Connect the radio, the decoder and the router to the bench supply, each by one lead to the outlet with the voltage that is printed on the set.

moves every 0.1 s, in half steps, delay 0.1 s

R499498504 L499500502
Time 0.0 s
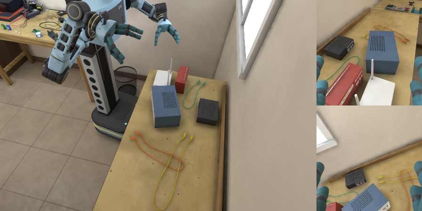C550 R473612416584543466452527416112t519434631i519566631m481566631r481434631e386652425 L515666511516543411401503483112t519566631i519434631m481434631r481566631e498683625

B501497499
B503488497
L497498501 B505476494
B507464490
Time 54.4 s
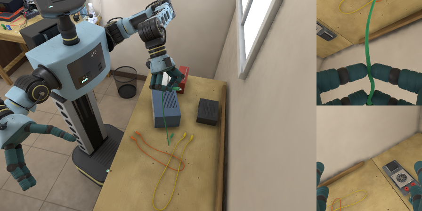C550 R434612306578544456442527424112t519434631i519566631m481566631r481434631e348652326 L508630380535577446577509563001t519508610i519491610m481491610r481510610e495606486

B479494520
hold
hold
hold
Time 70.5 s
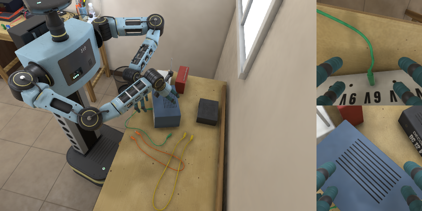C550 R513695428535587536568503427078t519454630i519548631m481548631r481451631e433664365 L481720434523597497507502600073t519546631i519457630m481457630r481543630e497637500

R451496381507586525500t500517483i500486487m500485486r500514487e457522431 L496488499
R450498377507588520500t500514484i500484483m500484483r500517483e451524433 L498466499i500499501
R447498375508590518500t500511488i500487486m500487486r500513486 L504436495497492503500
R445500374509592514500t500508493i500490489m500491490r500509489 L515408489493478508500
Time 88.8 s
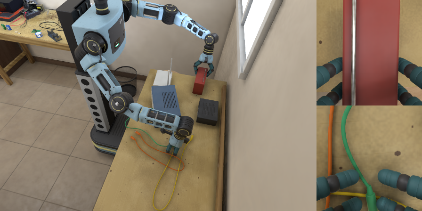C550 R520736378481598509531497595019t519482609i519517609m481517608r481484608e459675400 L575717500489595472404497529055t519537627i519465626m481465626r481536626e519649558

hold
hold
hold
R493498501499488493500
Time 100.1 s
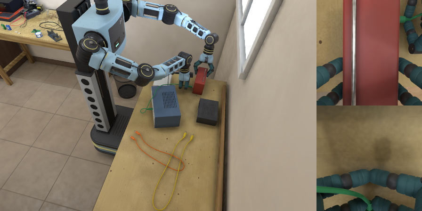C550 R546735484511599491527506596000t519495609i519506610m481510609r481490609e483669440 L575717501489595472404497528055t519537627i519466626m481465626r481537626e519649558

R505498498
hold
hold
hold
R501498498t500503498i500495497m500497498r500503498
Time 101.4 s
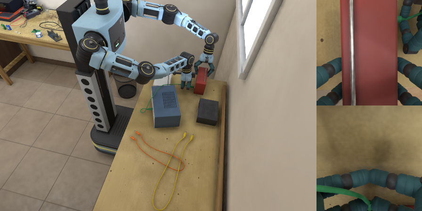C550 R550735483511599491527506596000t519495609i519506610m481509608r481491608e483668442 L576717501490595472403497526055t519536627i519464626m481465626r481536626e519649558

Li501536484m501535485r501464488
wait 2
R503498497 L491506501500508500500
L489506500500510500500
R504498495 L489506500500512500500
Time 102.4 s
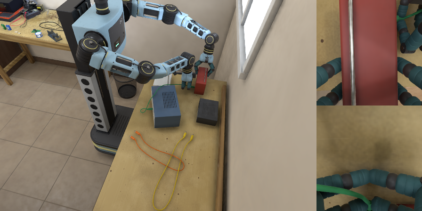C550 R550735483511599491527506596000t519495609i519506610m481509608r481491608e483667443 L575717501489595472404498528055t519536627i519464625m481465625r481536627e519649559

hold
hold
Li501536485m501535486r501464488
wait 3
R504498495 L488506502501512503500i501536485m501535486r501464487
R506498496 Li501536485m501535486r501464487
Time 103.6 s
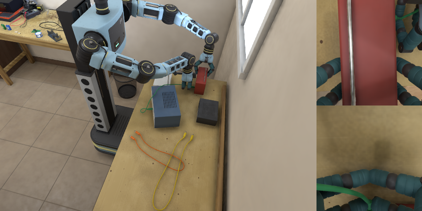C550 R551735483511599491527506596000t519495609i519506610m481509608r481491608e483667443 L575717501489595472404498530055t519535627i519463625m481464625r481536627e519649559

Li501537486m501535487r501465488
Li501537485m501535487r501465487
R506496496 Li501537486m501536487r501465487
Li501537486m501536487r501465487
Li501537486m501535487r501465487
Li501537486m501535487r501464487
R503498497 L489508500501508503500i501537486m501535487r501465487
R499498497 L494508500501504503500i501537486m501535487r501465487
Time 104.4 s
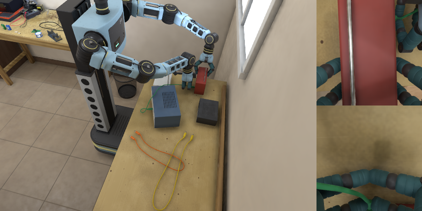C550 R551735483511599491527506596000t519495609i519506610m481509608r481491608e484667444 L575717501489595472404498529055t519535627i519463625m481464625r481536627e519649559

R496498499 L496508500501502503500i501537486m501535487r501465487
R494498500 Li501537485m501535487r501465487
R492498499 Li501537485m501536487r501465487
Li501536485m501536486r501465487
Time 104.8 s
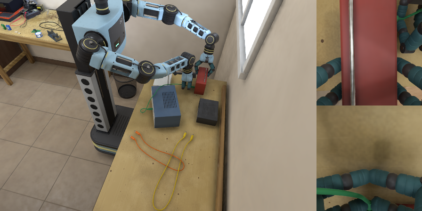C550 R550735483511599491527506596000t519495609i519506610m481509608r481491608e483667443 L576717501489595472404497528055t518536628i519464625m481464625r481536627e519650557

Li501536486m501536487r501465487
Li501536486m501536487r501465487
Li501536486m501536487r501465487
R498498499 Li501536486m501536487r501465487
Rm500492494 Li501536486m501536487r501465487
R500498500t500502497i500495494m500496496r500504496 Li501536486m501536487r501465487
Rt500494499i500504498m500503499r500497499 Li501536486m501536487r501465487
R501498498t500489500i500511500m500508501r500492501 Li501536486m501536487r501465487
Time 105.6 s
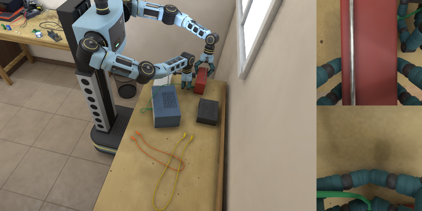C550 R550735483511599491527506596000t519494609i519506609m481509608r481491608e483667443 L576717501488595472404497529055t518535628i519464625m481464625r481536627e519650557

Rt500489501i500511501m500509501r500491501 Li501536486m501536487r501465487
Ri500508501m500508501 Li501536486m501536487r501465487
Rm500503500r500497500 Li501536486m501536487r501465487
Li501536486m501536487r501465487
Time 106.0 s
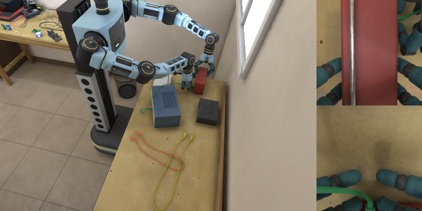C550 R550734483511599491527506596017t519483609i519516609m481518609r481482609e483667443 L575717501488595472405497530055t518536628i519464625m481464625r481536627e519650557

Li501536486m501536487r501465487
R497496501 Li501536486m501536487r501465487
R497492501 Li501536486m501536487r501465487
R497484501 Li501536486m501536487r501465487
R498480499 Li501536486m501536487r501465487
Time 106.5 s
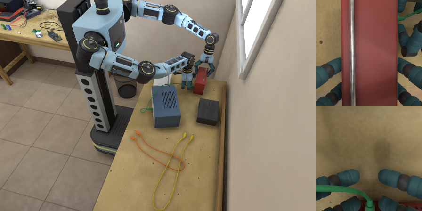C550 R550733483511599491527506596018t519483609i519517609m481518609r481482609e484667442 L575717501488595472405497530055t518536628i519464625m481464625r481536627e519650557

R498482499 Li501536486m501536487r501465487
Lt500479495i501536485m501536487r501465486
Li501536485m501536487r501464486
Li501536485m501536487r501465486
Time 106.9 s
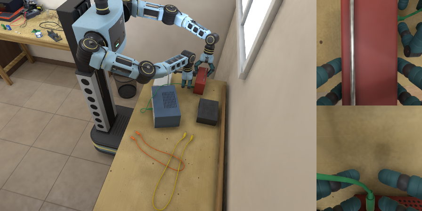C550 R550731483511599491527506596018t519483609i519517609m481518609r481482609e484666442 L575717501488595472405497530055t518536628i519464625m481464625r481535627e519650557

Li501536486m501536487r501465487
Li501536486m501536487r501465487
R496496500t500490502i500510502m500509503r500491503 Li501536486m501536487r501465487
R494492500t500483508i500519509m500518510r500481510 Li501536485m501536487r501465486
R491488501t500485508i500518509
R491484501t500490506
R488478502m500505502
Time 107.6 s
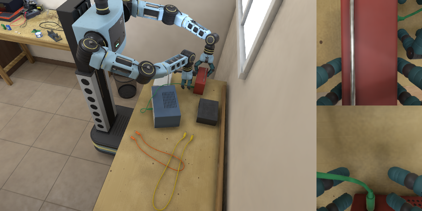C550 R549730483511599491527506596053t519466618i519535618m481534618r481465618e484666441 L575717501488595472405497530055t518536628i519464625m481464625r481535627e519650557

R486466503
R481454503
R481444503
R485436500
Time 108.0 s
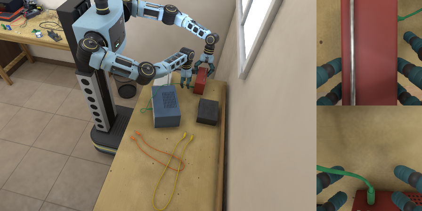C550 R547724484511599491527506596056t519464619i519537619m481536619r481464619e484665437 L575717501488595472405497530055t518536628i519464625m481464625r481535627e519650557

R488426502
R492424499
R496426500
R496444500
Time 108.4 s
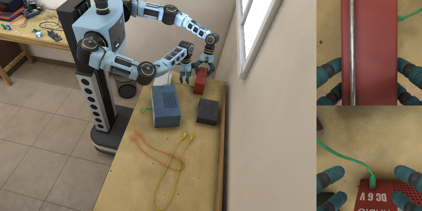C550 R546713484511599491527506596056t519464619i519537619m481536619r481463619e485661435 L575717501488595472405497530055t518536628i519464625m481464625r481535627e519650557

R497466501
hold
hold
R498498499
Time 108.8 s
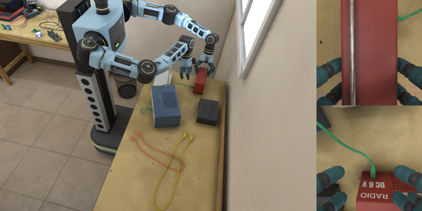C550 R546708484511599491527506596056t519464619i519537619m481536619r481463619e486659435 L575717501488595472405497530055t518536628i519464625m481464625r481535627e519650557

hold
R496496499501498498500t500507494i500491493m500492493r500508493
R489480489503492497500t500511491i500488491m500488491r500512491
R481458477509484495500t500511492i500489492m500489492r500511492
R467430459512470492500t500509495i500491495m500491495r500509495
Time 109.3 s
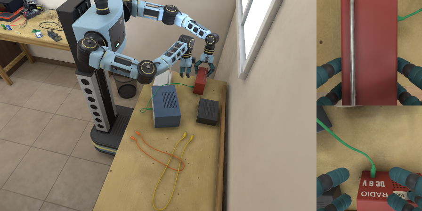C550 R545705483512599493524504597036t519474611i519526611m481526611r481473611e485659431 L575717501488595472405497530055t518536628i519464625m481464625r481535627e519650557

R456414444513456488500t500509499i500491498m500491498r500509498
R449420428508440486500t500501499i500497498m500497498r500503498
R447440416499426487500t500507496i500490494m500490494r500510494
R450466411489420489500t500502498i500497498m500497498r500503498
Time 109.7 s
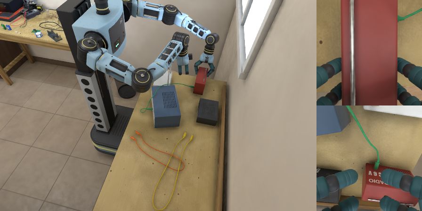C550 R538693473521598503495498600022t519481608i519519608m481519608r481481608e479657413 L575717501488595472405497530055t518536628i519464625m481464625r481535627e519650557

R453484408482416491500t500506497i500492496m500492496r500508496 L493504501
R455496409478416491500t500500501i500500501m500500501r500500501 L488498504
R457500409474414490500t500503500i500495499m500495499r500505499 L477490504500498500500e502488527
R458502412473416491500t500498502i500503503m500503503r500497503 L458488507e501482550
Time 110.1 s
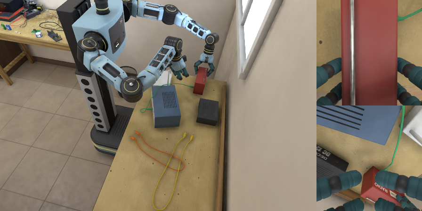C550 R531691458526597503451510586013t519485607i519514606m481514606r481486606e469655399 L575717501488595473405497530055t518536628i519464625m481464625r481535627e519649559

R458502416471416493500t500498502m500503503r500497503 L442488509500496500500e497480566
R460504423471418493500m500504503 L428490512500496500500e495484571
R463506431472420495500 L424492513e489486571
R466510439471422497500i500501501 L424494513497496501500e491488561
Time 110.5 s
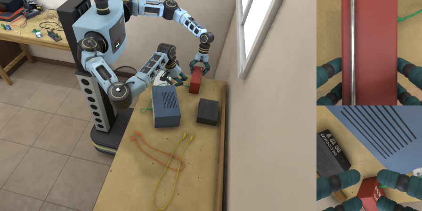C550 R525692445529596501418525552017t519483609i519516608m481516609r481484609e458653388 L565716502489596473404497527055t518536628i519464625m481464625r481535627e518646571

R468512444471426497500 L426494513497496501500
R469514449470426499500 L435500513499496502500
R469514453472426500500 L444502510i501535486m501536488r501465486
R468514457472426500500 L464502505
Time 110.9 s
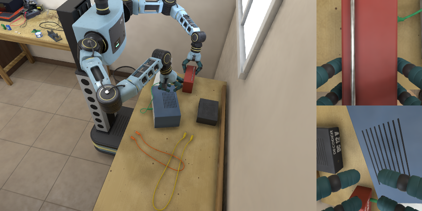C550 R520694436531595498405531510018t519483609i519517609m481517609r481483609e449651383 L554717504490596472403497525055t518536628i519464625m481464625r481535627e516644579

R469516459471428501500
R469516459470428501500 L493498501499500502500
R468516461470428501500
R467516463470428501500
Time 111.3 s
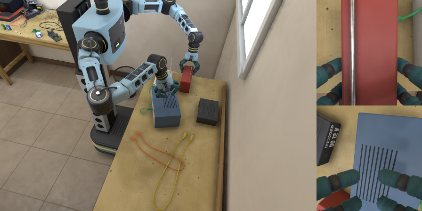C550 R516696429532595496410529467018t519483609i519517609m481517609r481483609e442649380 L552717504489595472403496525055t518536628i519464625m481464626r481535627e516645581

R467518465471428503500
R468516468471428503500
R470516468473432504500
R474512474478444502500
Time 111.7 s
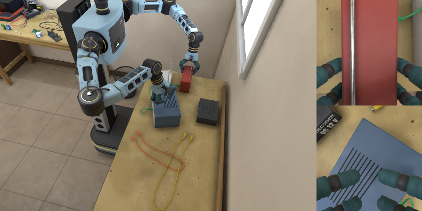C550 R510700423533594493434518427018t519483609i519517609m481517609r481483609e434648378 L552717504489595472403496525055t518536628i519464625m481464626r481535627e516645581

R478510480482458501500
R485506490488474502500
hold
hold
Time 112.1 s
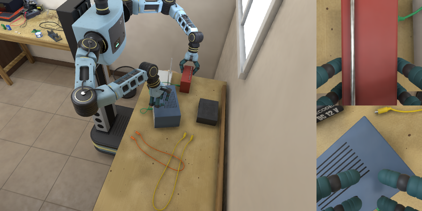C550 R508701421533594492446512417018t519483609i519517609m481517609r481483609e430647377 L552717504489595472403496525055t518536628i519464625m481464626r481535627e516645580

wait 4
R497498503
hold
hold
hold
L497500501t500484497i500528492m501528492r501472491
Lt500494499i500510498m500510498r500490498
Lt500501502i500499502m500499502r500501502
Lt500503504i500497506m500497506r500503505
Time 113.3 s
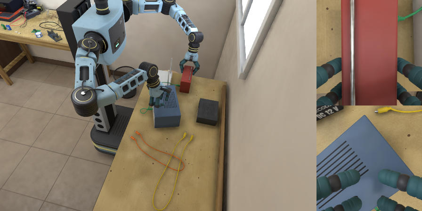C550 R508701421533594492446512417018t519483609i519517609m481517609r481483609e430647377 L552717504489595472403496525058t518537628i519463626m481462626r481537627e516645580

Lt500504504i500497506m500496506r500504505
Lm500498504
Lt500501501i500499502
R499498502 Lt500503500i500497501m500497500r500503500
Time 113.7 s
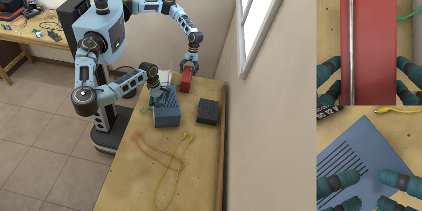C550 R508701421533594492446512417018t519483609i519517609m481517609r481483609e430647377 L552717504489595472403496525066t518541632i519459632m481458632r481541632e516645580

Lt500504500i500495500m500496500r500504500
Lt500505500i500495500m500495500r500505500
Lt500504499r500504499
hold
Lr500502499
Li500499500
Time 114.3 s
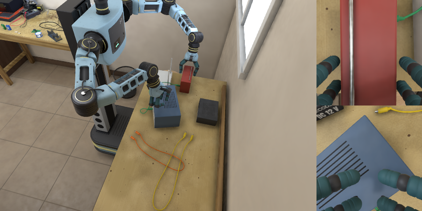C550 R508701421533594492446512417018t519483609i519517609m481517609r481483609e431647377 L552717504489595472403496525076t518547631i519454632m481454632r481546631e516645580

L499496504r500501500
L501478509
L503456514
L506434513499500497500
L506420507
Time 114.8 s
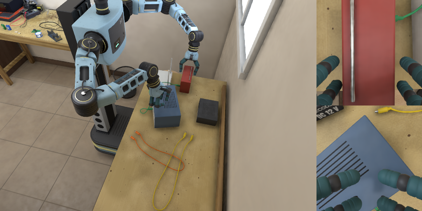C550 R508701421533594492446512417018t519483609i519517609m481517609r481483609e431647377 L553713505489595472403497525077t518547631i519454632m481454632r481547631e515643582

L506410485497498492500
Re504500501 L507404460496498490500e506458485
L506402436493498484500
L505404422492498482500
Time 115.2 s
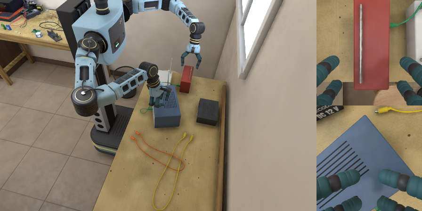C550 R508701421533594492446512417018t519483609i519517609m481517609r481483609e431647377 L554699502494595470403501524077t518547631i519454632m481454632r481547631e516637582

L504418426494498483500
L502436441494498487500
L502460464495498491500
hold
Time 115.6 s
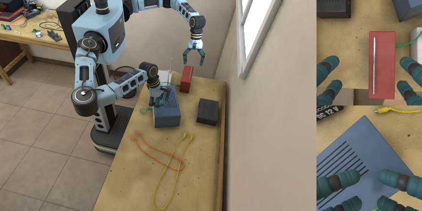C550 R508701421533594492446512417018t519483609i519517609m481517609r481483609e431647377 L555686491502594467403510523077t518547631i519454632m481454632r481547631e517632576

hold
hold
hold
hold
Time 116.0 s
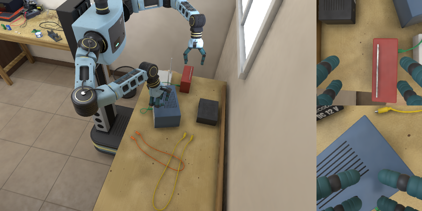C550 R508701421533594492446512417018t519483609i519517609m481517609r481483609e431647377 L556685489504594466403512522077t518547631i519454632m481454632r481547631e517632576

B498497500
B492487498
L496498500 B485472496
B478460494
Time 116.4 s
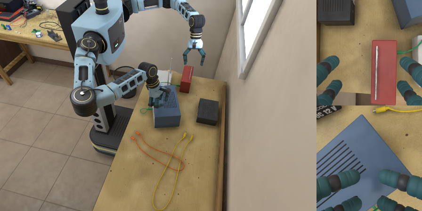C550 R503700416532594491445511417018t519483609i519517609m481517609r481483609e426647373 L551685484503594465403512522077t518547631i519454632m481454632r481547631e513632571

B473453493
B472451492
B474455493
L503502508500500500500 B480464495
